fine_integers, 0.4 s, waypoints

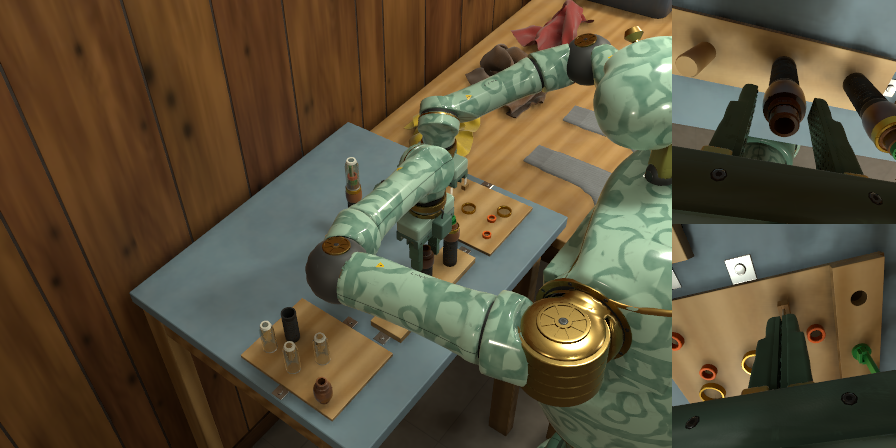R 517 -189 48, 0 0 -100, 100 0 0, 0. L 419 -4 97, 0 0 -100, -2 -100 0, 42. Base. Camera -116 784 1097, 50 -52 -69, -77 -63 -8
51738,-18926,4796,22210,22216,64,8,41929,-413,9698,-31400,258,-7,4208,0,0,0

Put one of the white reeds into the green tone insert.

51566,-18787,7817,22209,22218,65,0,43118,1602,15376,-31409,49,-34,4208,3,8,2
